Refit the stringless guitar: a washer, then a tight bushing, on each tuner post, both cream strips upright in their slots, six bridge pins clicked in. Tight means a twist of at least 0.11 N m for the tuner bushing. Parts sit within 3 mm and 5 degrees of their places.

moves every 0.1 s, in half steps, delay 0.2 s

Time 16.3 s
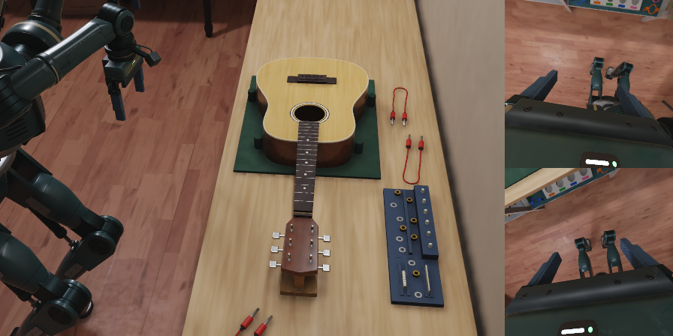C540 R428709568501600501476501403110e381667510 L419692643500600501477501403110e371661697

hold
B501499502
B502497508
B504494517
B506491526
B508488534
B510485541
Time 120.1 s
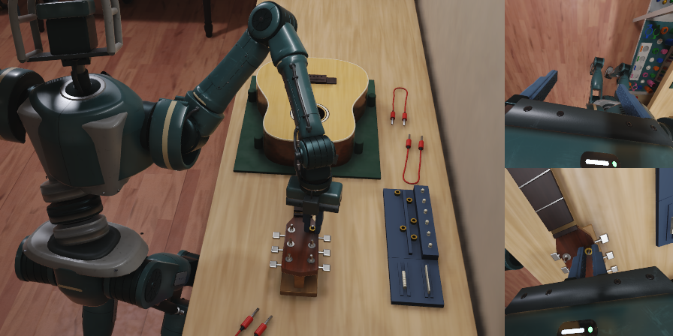C540 R532751503500600500597500474013e511659565 L356692646499600500596501472110e301661601

R500500500500602500500e525538528
R500500500500604500500
R500500500500604500500
R500500500500602500500
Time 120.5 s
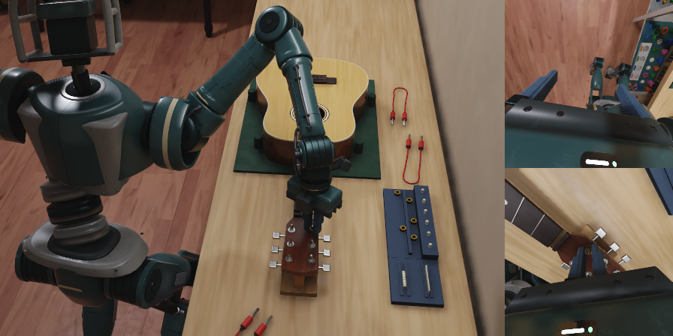C540 R532751503500600500564500424013e517667571 L356692646499600500596501472110e301661601

R500500500500602500500
R500500500500602500500e519534515
R500500500500602500500
R500500500500604500500
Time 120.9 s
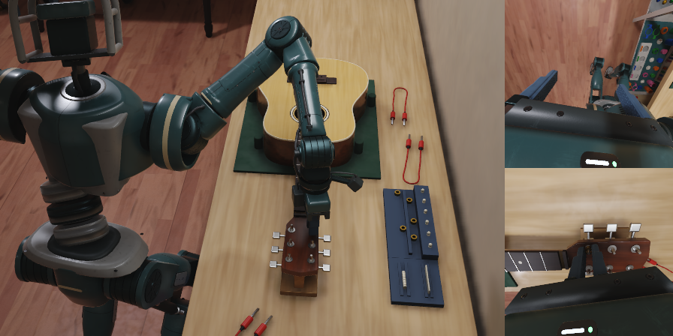C540 R532751503500600500492500400013e522675575 L356692646499600500596501472110e301661601

R500500500500604500500
R502500500500602500500
R502500500500602500500
R500500500500604500500e509524504
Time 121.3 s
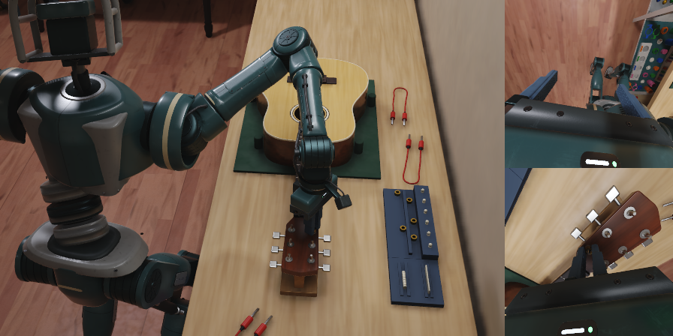C540 R532751503500600500424500435013e526683577 L356692646499600500596501472110e301661601

R500500500500604500500
R500500500500604500500
R500500500500602500500
R500500500500602500500
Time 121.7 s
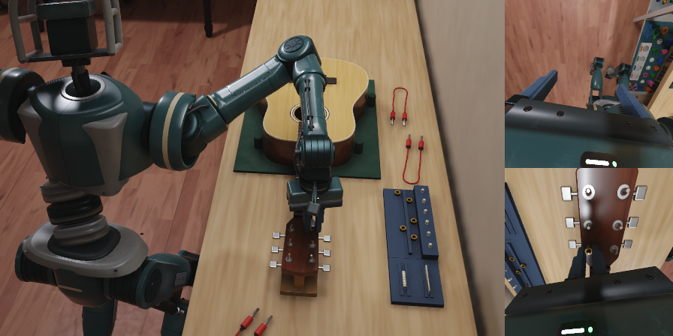C540 R532751503500600500400500508013e528689578 L356692646499600500596501472110e301661601

R500500500500604500500
R500500500500598498500
R500500498500562500500
R500500500500522500500
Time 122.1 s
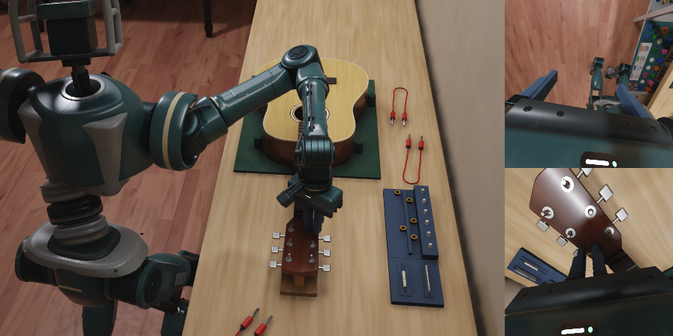C540 R532751503500600500433500575013e530695578 L356692646499600500596501472110e301661601

R500500500
hold
R500500500500500500510
R500500500500500500506
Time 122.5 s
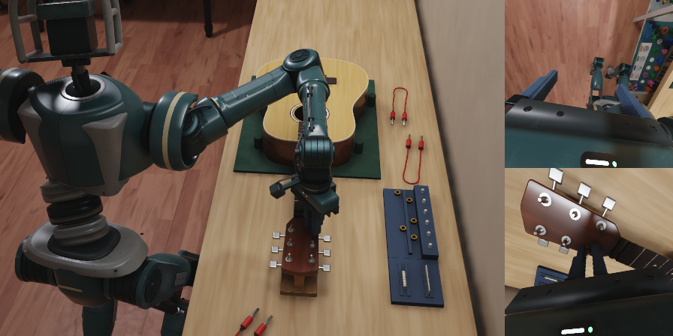C540 R532751503500600500448500585013e530695578 L356692646499600500596501472110e301661601

hold
hold
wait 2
R500480500
R502464500
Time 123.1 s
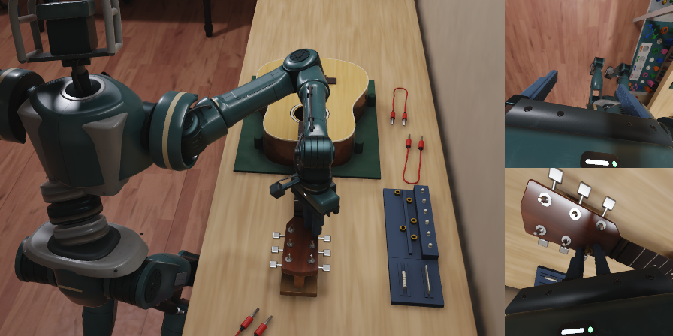C540 R532751503500600500448500585019e530695578 L356692646499600500596501472110e301661601

R509464504
R522472508500498500500
R539484515500480500500
R550496519500456500500
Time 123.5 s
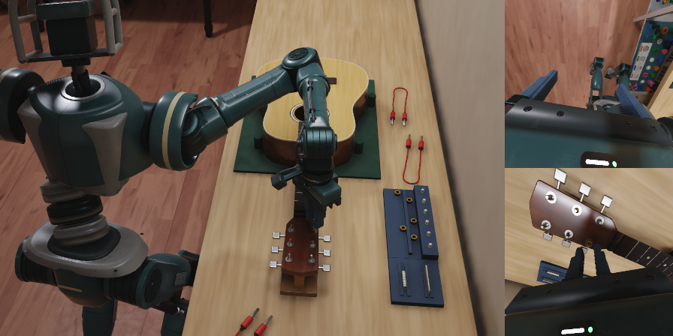C540 R534744504500600500448500585019e529694579 L356692646499600500596501472110e301661601

R555504522500440500500
R557510522500432500500
R557516520500428500500e491482506
R557518520500426500500
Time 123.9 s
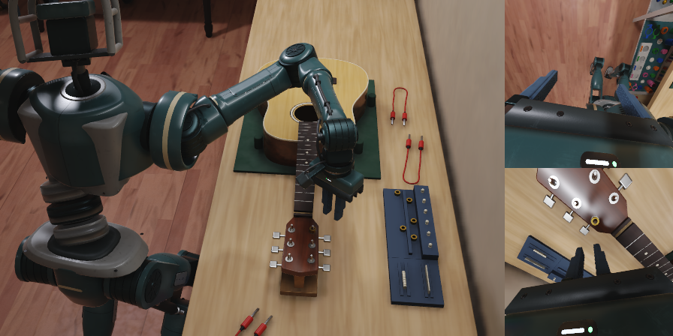C540 R546744508500600500418500557019e528692581 L356692646499600500596501472110e301661601

R557520520500426500500
R555522520500428500500
R555522520500428498500
R554524518500428498500
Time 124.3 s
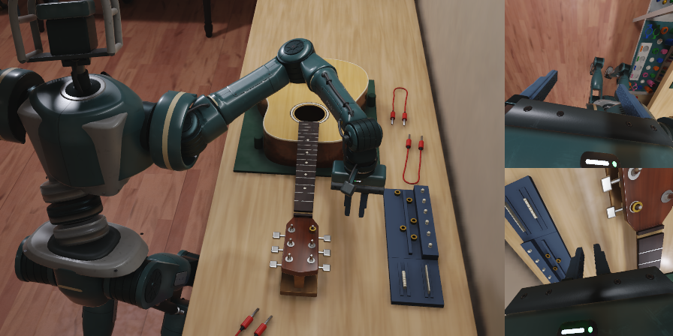C540 R558749513499600500400499504019e527690581 L356692646499600500596501472110e301661601

R552526519500426500500
R553526521500426500500
R555526520500428500500e505496485
R552526519500428500500
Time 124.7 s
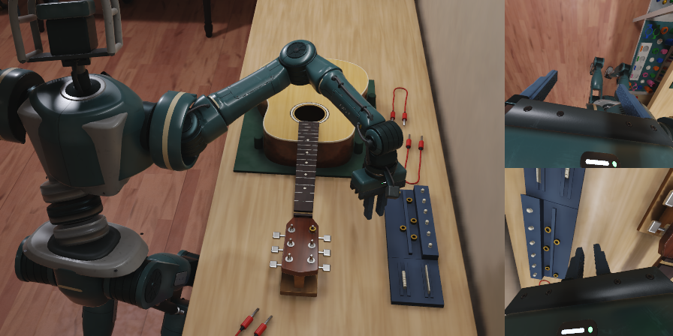C540 R570754517500600500413500450019e528691579 L356692646499600500596501472110e301661601

R548526518500428500500
R544526516500428500500
R537522513500432500500
R530518511500440500500
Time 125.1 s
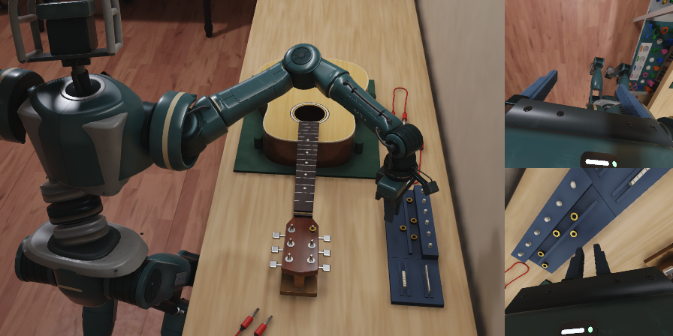C540 R581760521499600500452500412019e530692575 L356692646499600500596501472110e301661601

R521516506502454498500e503496485
R513512506502468498500
R505506503500484500500
hold
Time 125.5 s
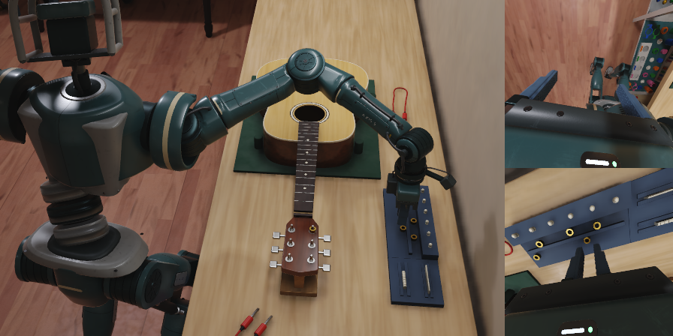C540 R586764523500600500487500401019e531692572 L356692646499600500596501472110e301661601

R500500500
hold
R500502500
R500516500
R498528498
R498530498
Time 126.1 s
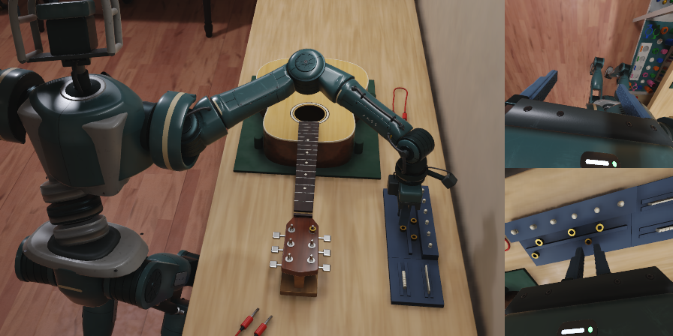C540 R586764523500600500489500401019e532693572 L356692646499600500596501472110e301661601

R500524500
R500516500
R500512500
hold
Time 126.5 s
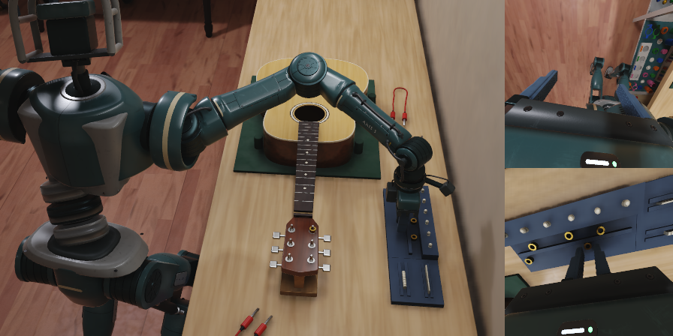C540 R586770523500600500489500401019e532695571 L356692646499600500596501472110e301661601

R500504500
hold
hold
hold
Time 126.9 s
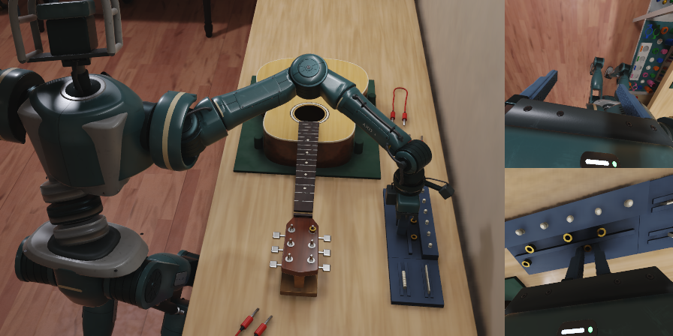C540 R586772523500600500489500401019e533695571 L356692646499600500596501472110e301661601

R500500500500500500481
hold
hold
hold
hold
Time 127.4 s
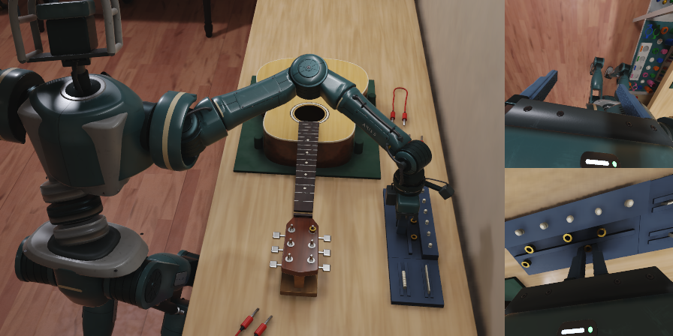C540 R586772523500600500489500401013e533695571 L356692646499600500596501472110e301661601

hold
R500482500
R496466499
R475456486
R450454473500496500500e483462509
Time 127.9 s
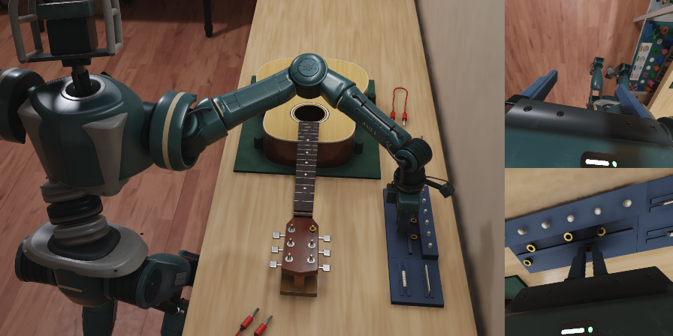C540 R586768523500600500489500401013e532694572 L356692646499600500596501472110e301661601

R432450460500480500500
R422448453500460500500
R418450452500446502500
R416452453498436502500
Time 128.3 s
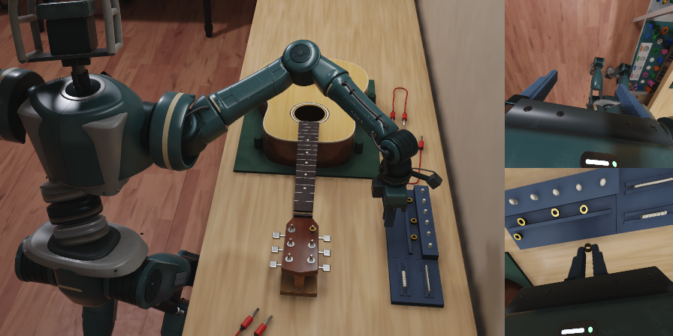C540 R572757515501600500504500400013e528684573 L356692646499600500596501472110e301661601

R414454451498432502500e475446484
R414456451500432502500
R411460449500432502500
R411464449498432500500
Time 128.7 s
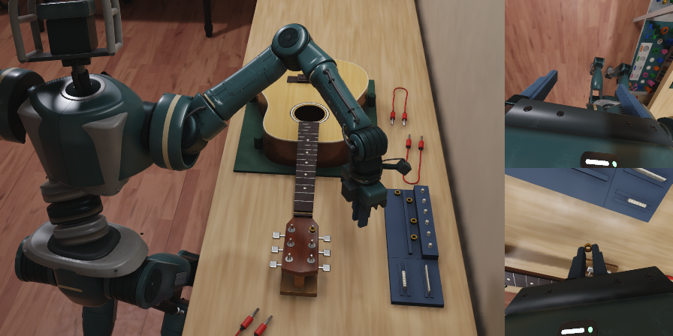C540 R553747504500600501551500414013e522673570 L356692646499600500596501472110e301661601

R416474451498438500500
R422486453498444502500
R443504466498456502500
R468516480498468500500
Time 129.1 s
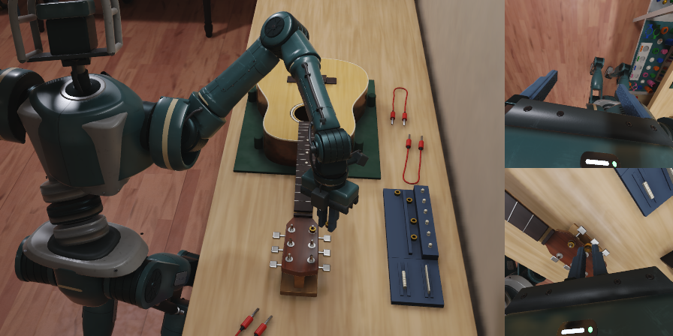C540 R535741494500600500585500447013e517664563 L356692646499600500596501472110e301661601

R486514490500484500500
R495506497500496502500
R500500500
hold
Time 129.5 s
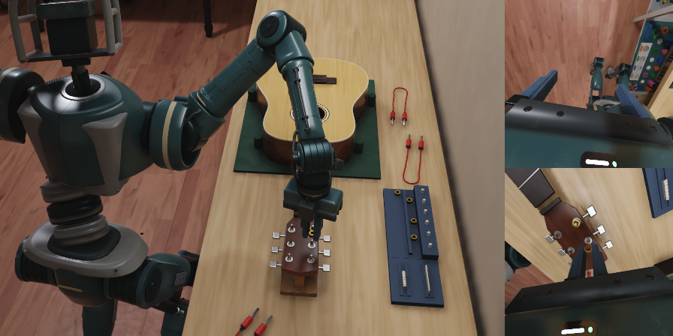C540 R530744491500600500591500460013e516662560 L356692646499600500596501472110e301661601

R502502500
R502510500
R502520500
R500520500
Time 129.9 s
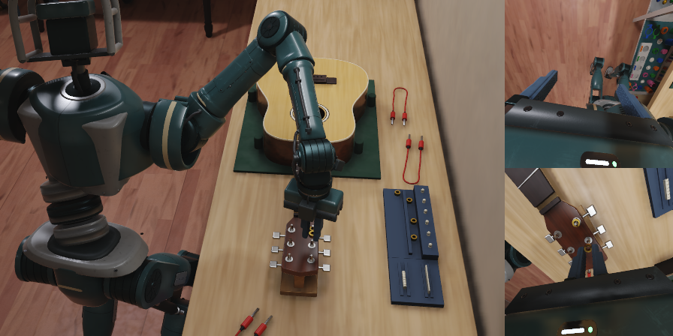C540 R530745491500600500591500459013e516662560 L356692646499600500596501472110e301661601

R500516500
R500512500
R500510500
R500510500
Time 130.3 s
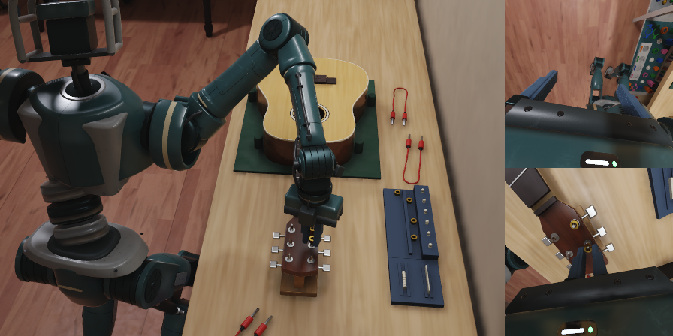C540 R530748491500600500591500459013e517663559 L356692646499600500596501472110e301661601

R500508500
R500506500
R500504500
hold
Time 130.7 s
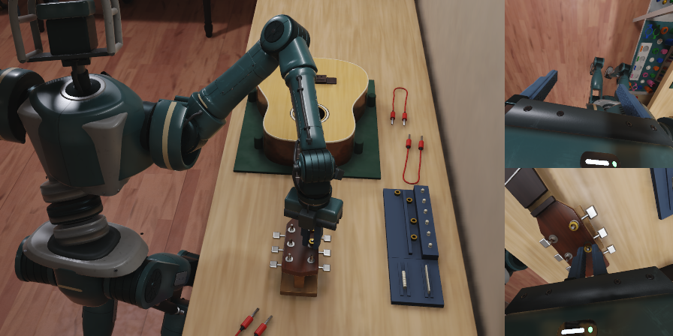C540 R530750491500600500591500459013e518663558 L356692646499600500596501472110e301661601

hold
R498502502500534500500e505506505
R496502503500570500500
R496502503500582500500
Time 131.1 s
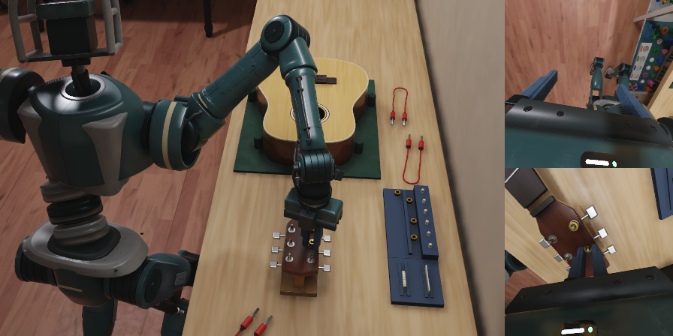C540 R530750491500600500587500450013e518664559 L356692646499600500596501472110e301661601

R497502505500584500500
R499502504500584500500
R499502504500584500500
R499502504500584500500
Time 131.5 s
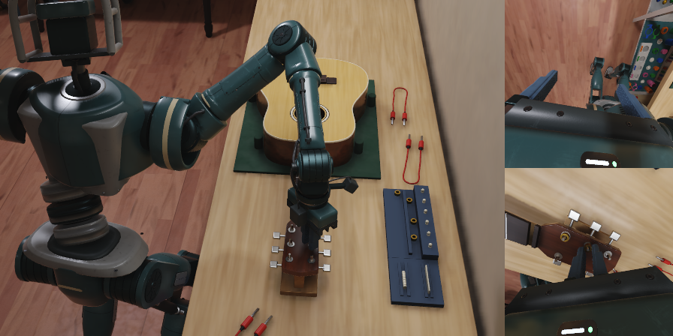C540 R530750492500600500541500409013e523670563 L356692646499600500596501472110e301661601

R501502504500584500500
R501502504500582500500
R503502504500582500500
R503500504500584500500e508520511
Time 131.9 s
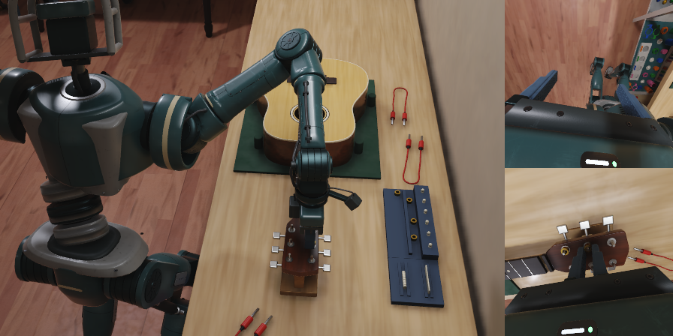C540 R529750493500600500479500402013e526677565 L356692646499600500596501472110e301661601

R503500504500584498500
R505500503500584498500
R505500503500584500500
R504500501500582500500
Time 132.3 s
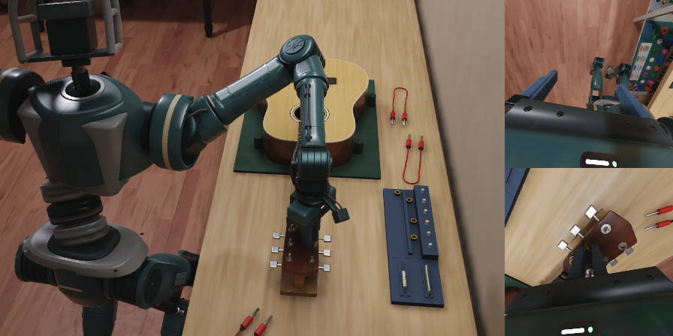C540 R530750493500600500425500434013e529682568 L356692646499600500596501472110e301661601

R504500501500582500500
R504500501500584500500
R504500499500584500500
R504500499500584500500
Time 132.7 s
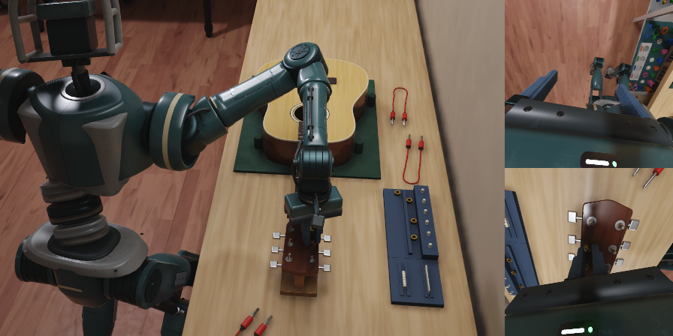C540 R531750494500600500400500491013e531687569 L356692646499600500596501472110e301661601

R504500499500584500500
R504500497500584500500
R504500497500582498500e504510499
R504500497500582498500
